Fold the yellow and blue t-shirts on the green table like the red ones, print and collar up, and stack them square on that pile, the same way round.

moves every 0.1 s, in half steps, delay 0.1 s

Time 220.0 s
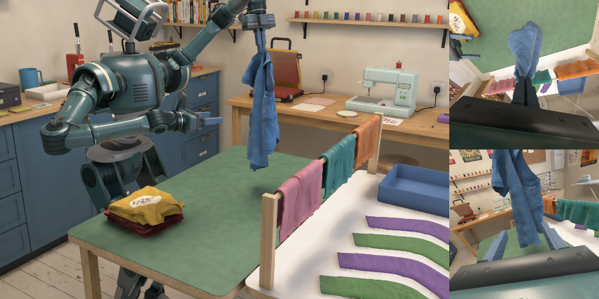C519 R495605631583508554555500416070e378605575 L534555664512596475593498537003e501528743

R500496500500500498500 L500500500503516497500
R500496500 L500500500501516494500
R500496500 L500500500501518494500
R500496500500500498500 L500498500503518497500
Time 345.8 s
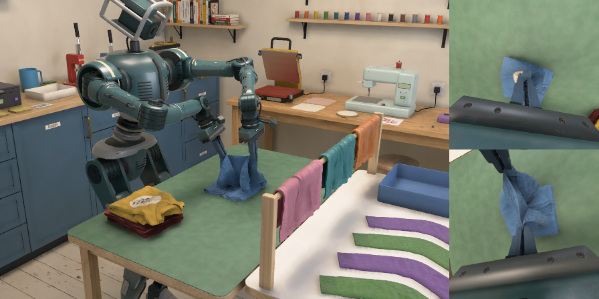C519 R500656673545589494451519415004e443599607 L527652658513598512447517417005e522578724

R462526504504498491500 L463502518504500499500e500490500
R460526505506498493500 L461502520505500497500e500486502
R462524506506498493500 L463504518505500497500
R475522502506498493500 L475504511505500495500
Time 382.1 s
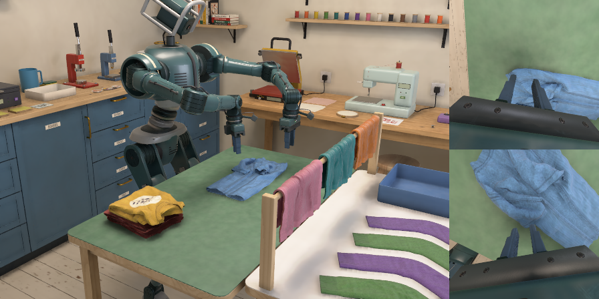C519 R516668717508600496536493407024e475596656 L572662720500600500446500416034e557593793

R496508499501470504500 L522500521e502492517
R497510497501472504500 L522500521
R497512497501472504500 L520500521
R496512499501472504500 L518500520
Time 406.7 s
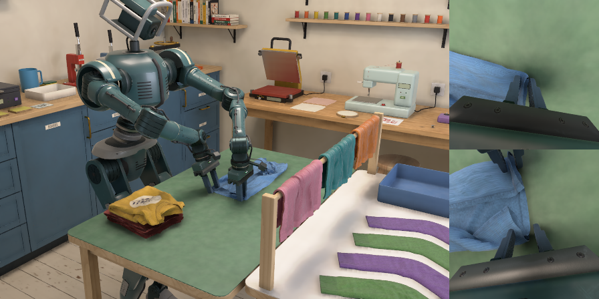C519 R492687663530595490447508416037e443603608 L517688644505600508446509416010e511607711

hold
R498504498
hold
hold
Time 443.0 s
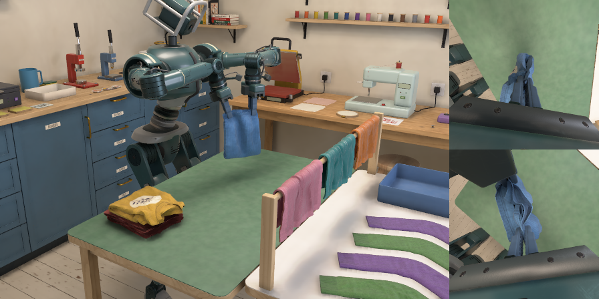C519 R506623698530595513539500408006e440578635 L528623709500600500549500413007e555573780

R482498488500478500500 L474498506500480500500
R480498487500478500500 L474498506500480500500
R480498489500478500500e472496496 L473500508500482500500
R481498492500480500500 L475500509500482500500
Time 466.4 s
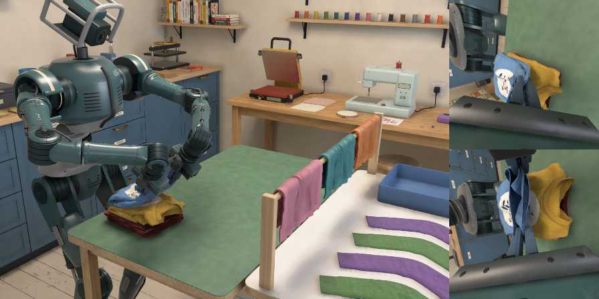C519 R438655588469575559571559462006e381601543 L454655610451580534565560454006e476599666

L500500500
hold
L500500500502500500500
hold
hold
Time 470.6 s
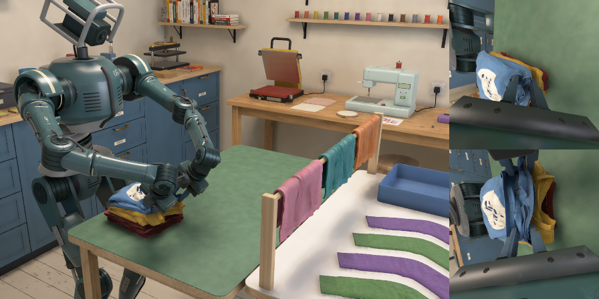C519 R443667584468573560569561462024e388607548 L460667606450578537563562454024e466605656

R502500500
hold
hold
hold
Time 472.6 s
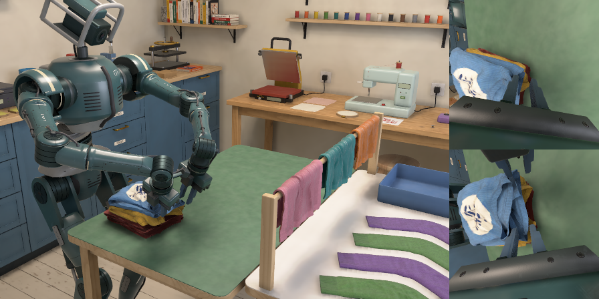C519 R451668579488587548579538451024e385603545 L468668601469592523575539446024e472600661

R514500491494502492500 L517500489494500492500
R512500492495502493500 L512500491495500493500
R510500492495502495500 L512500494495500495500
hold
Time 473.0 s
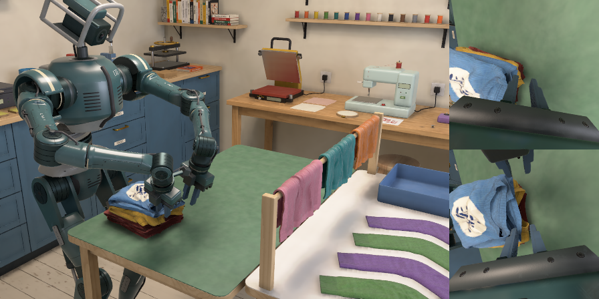C519 R454668577494589544580531448024e384602545 L471668599474595519577532444024e473599661

R502500498 L502500498
hold
hold
hold
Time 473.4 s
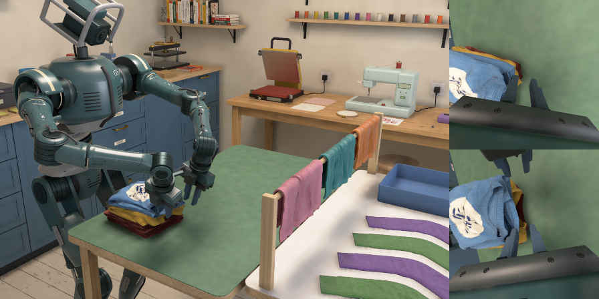C519 R455668577494590544580531448024e385602545 L472668599475595518577531444024e473599662

hold
R509500496498500498500 L507500495498500498500
R516498491497500495500 L515498489497500495500
R521494488495500493500 L522494486495500493500
R522492484495502493500 L522492484495500493500
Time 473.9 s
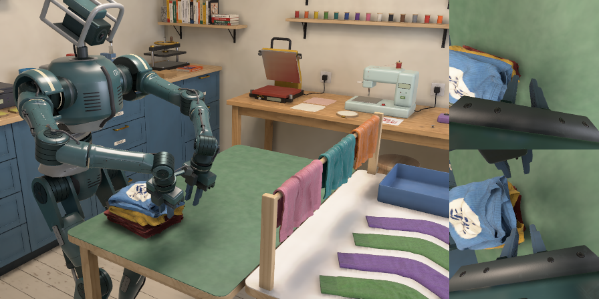C519 R457668575497591542581527447024e386602546 L474668597477596516578528444024e472599661

R520488484495502493500 L523488487495500493500
R518480484495502495500 L521482488495500495500
R514468483 L522468495497500495500
R510458482497500497500 L523456499497500495500
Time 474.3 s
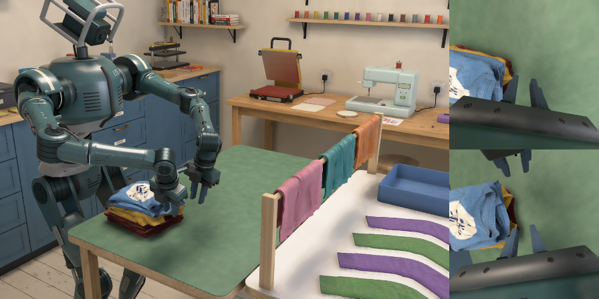C519 R461664572500592539581523446024e387599546 L479664595481597514579523443024e472596660

R504452484497500495500 L518450502e513466507
R497452487 L511452505498500498500
R494452488 L508452508
R494454490 L506454510
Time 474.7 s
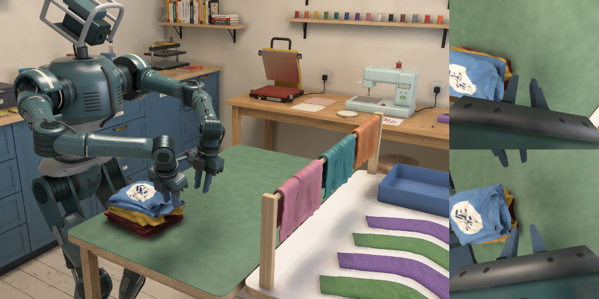C519 R461654569503592538581520445024e385595544 L482654596484598512579521442024e475590662

R494456492 L506456508
R494460492 L505460507
R494464492 L505464507
R495470495 L505470507
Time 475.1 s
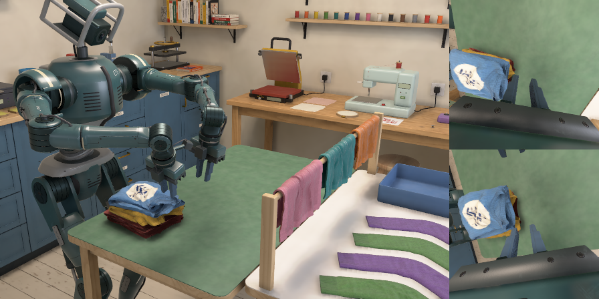C519 R460644567502592538581520445024e383591542 L483644598483598512579521443024e477585665

R497484497 L503484505
R498494500
hold
L500500500
R500500500500500500520
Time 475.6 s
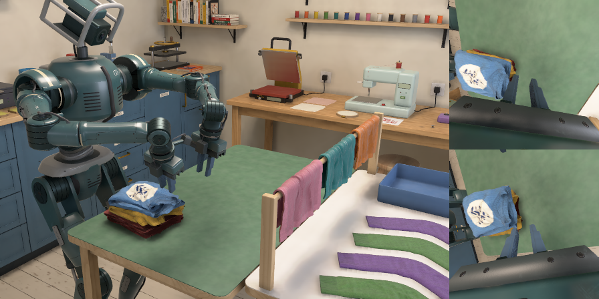C519 R459643567502592538581520445024e383590542 L483643598483598512579521443024e477584665

R495502505498500500500
R489504512496500499500
R486506517494500501500
R483510521492500500500
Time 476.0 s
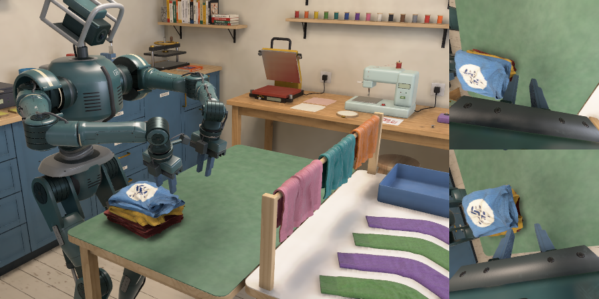C519 R458643569503593536581519445044e381590541 L483643598483598512579521443024e477584665

R480514524490498500500
R478520524490498500500
R478524526490500500500
R476526525490500500500
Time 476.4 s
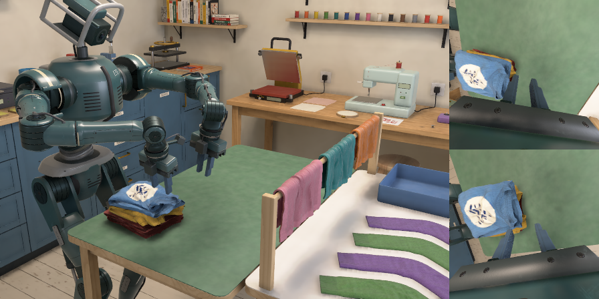C519 R453647574503596529582514444044e378590540 L483643598483598512579521443024e477584665

R476528523490500500500e489498495
R476532523492498500500
R479536522
R479542522
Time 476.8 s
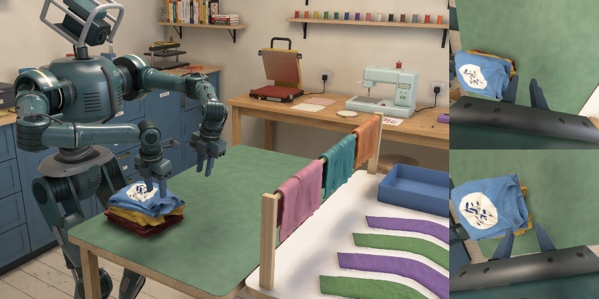C519 R448654579503597523582511444044e376591539 L483643598483598512579521443024e477585665

R483544513
R490540508
R495536503
R498530502
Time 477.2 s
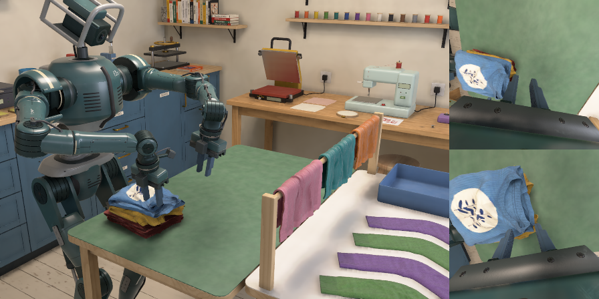C519 R446662581503597523582511444044e375595540 L483643598483598512579521443024e477585665

R498518500
R500506500
hold
hold
hold
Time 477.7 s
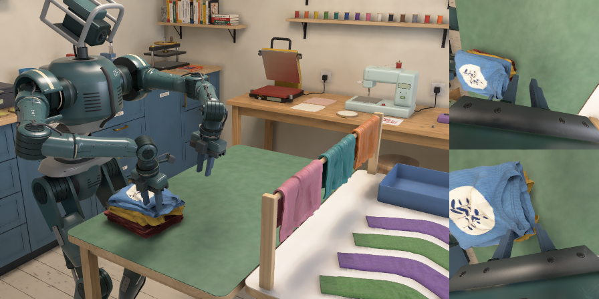C519 R445665581503597523582511444044e375596540 L483643598483598512579521443024e477585665

R502500500500500500460
R502500500500502500460
R502500498500502500460
R502500498500500500467
R504502499
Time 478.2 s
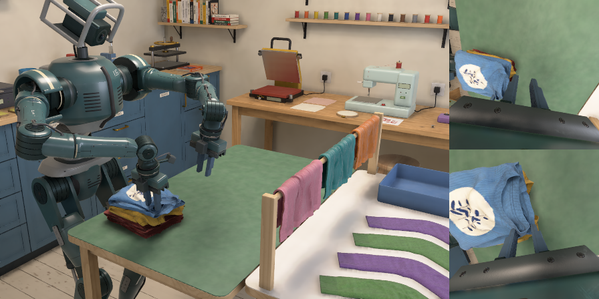C519 R446665581503597523582511444015e376596540 L483643598483598512579521443024e477585665

hold
R504500501
hold
R502500498
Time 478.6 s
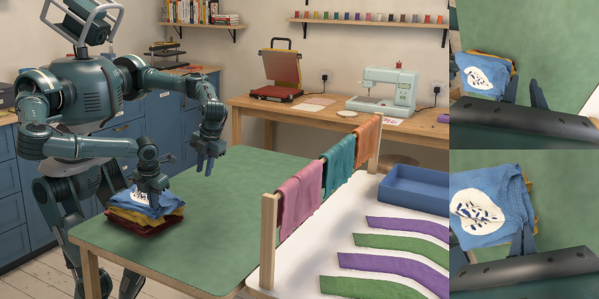C519 R447665581503597523582511444002e376596540 L483643598483598512579521443024e477585665

hold
hold
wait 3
R500496498
R503490497
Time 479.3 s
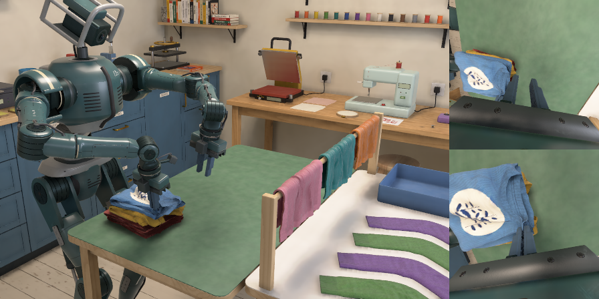C519 R447665580503597523582511444002e376596540 L483643598483598512579521443024e477585665

R504486493
R504484491
R502484490
R502484490
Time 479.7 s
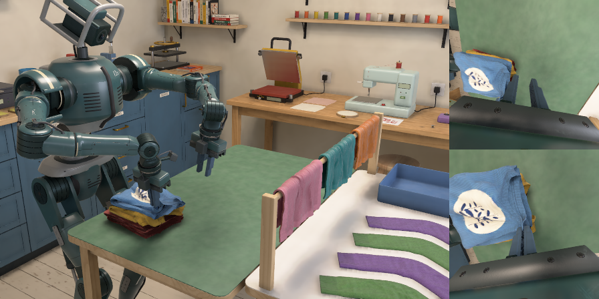C519 R447662579503597523582511444002e376595540 L483643598483598512579521443024e477585665

R504486491
R504488493
hold
hold
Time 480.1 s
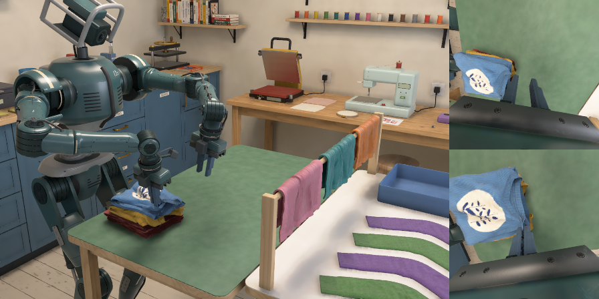C519 R448659577503597523582511444002e376594540 L483643598483598512579521443024e477585665

hold
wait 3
R496502501
R491504504
R488506506
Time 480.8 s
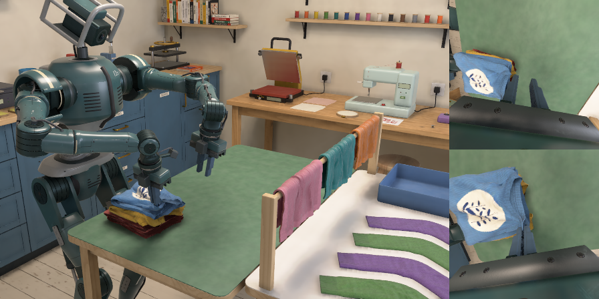C519 R447660578503597523582511444002e375594539 L483643598483598512579521443024e477585665

R488508508
R490512508
R492514506
R496516507
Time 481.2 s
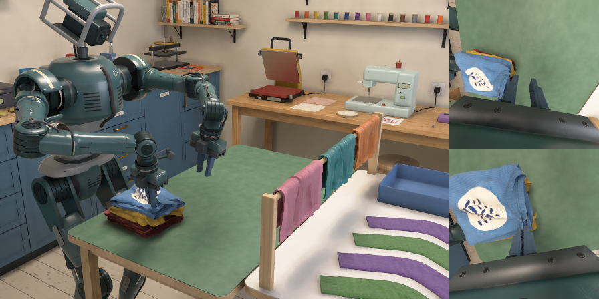C519 R445662579503597523582511444002e374595539 L483643598483598512579521443024e477585665

R498516508
R500518510
R502518511
R504518509
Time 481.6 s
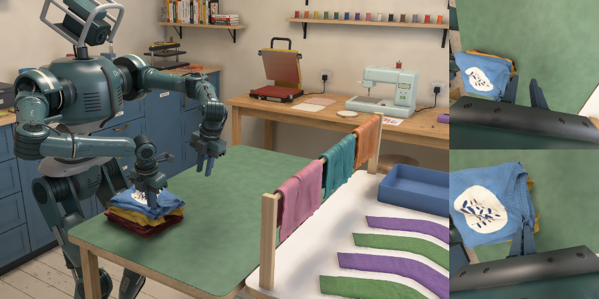C519 R445665581503597523582511444002e375597540 L483643598483598512579521443024e477585665

R505514505
R505512503
R505510503
hold
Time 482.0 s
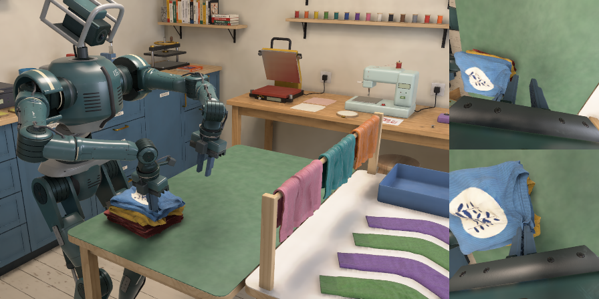C519 R446668582503597523582511444002e377598541 L483643598483598512579521443024e477585665

hold
hold
hold
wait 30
R500502498500500500528
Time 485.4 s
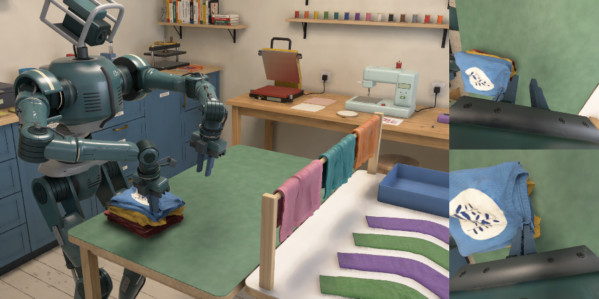C519 R446668582503597523582511444004e377598541 L483643598483598512579521443024e477585665

R499502496
R497500495
R497500495
R499500496
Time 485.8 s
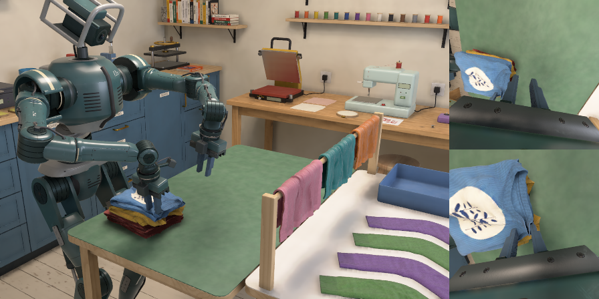C519 R446668581503597523582511444030e376598540 L483643598483598512579521443024e477585665

R499500494
hold
R497498493
R495496487
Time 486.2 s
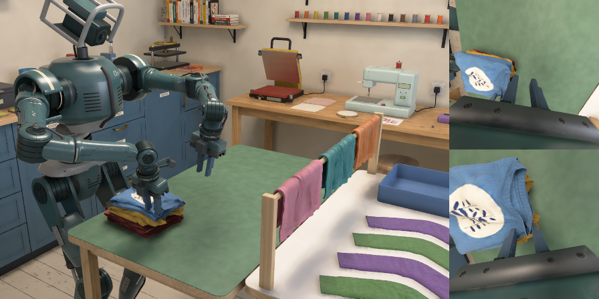C519 R445668580503597523582511444030e375598540 L483643598483598512579521443024e477585665

R493492478
R492484473
R492476473
R495464476e489478493
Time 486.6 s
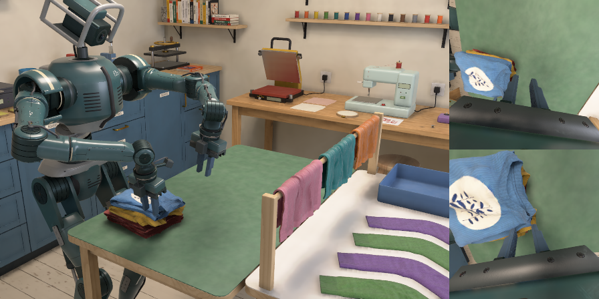C519 R444665575503597523582511444030e372597539 L483643598483598512579521443024e477585665

R497456477e491474494
R499454477502500500500e487474493
R499456477504500501500
R499456479506500499500
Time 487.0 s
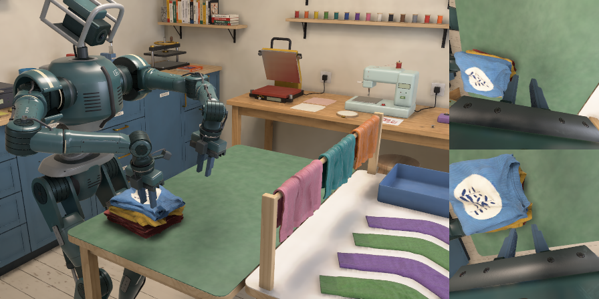C519 R444655570503597525582512444030e370591537 L483643598483598512579521443024e477585665

R502458482506500499500
R502464484506500499500
R503470486504500499500
R503476488504500499500
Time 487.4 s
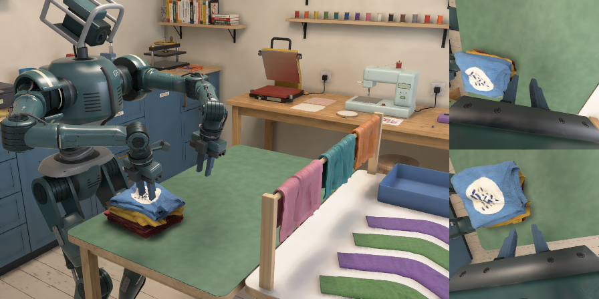C519 R444648567503596529582514445030e368589537 L483643598483598512579521443024e477585665

R502480490504500499500
R501488496
hold
hold
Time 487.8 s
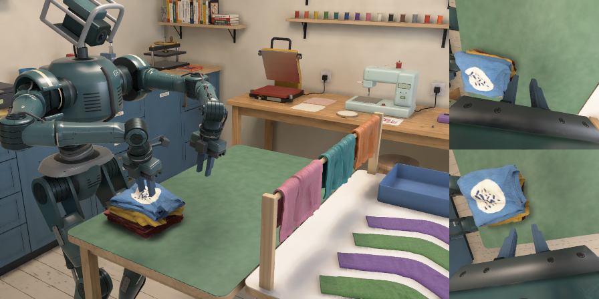C519 R444645566504595531582514445030e368588537 L483643598483598512579521443024e477585665

R500500500
L498500502500500500540
L485500505498502500540e509494512
L469500509496504499539e516494522
L456502513497506497500e515494526
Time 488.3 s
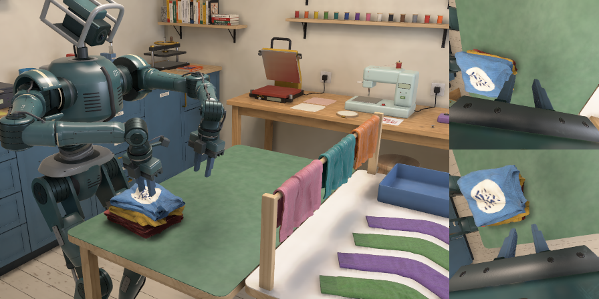C519 R444645566504595530582514445030e368588537 L480643599484598511578520441045e479584668

L449502515495506497500e517498526
L445504516495506497500e515498526
L443504518495506497500e513496525
L440506519495508497500e510498519
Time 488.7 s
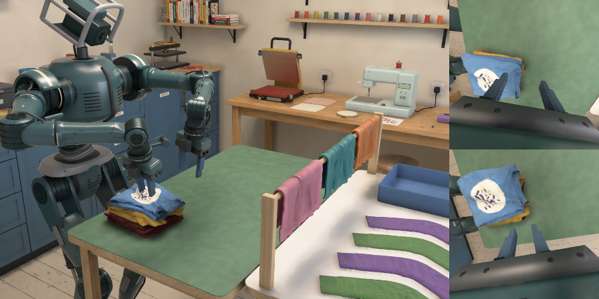C519 R444645566504595530582514445030e368588537 L469644603488599508576515437066e482583673

L438508521495508497500e509502516
L434510520493510496500e506500512
L434510520493510496500
L430514521493512496500
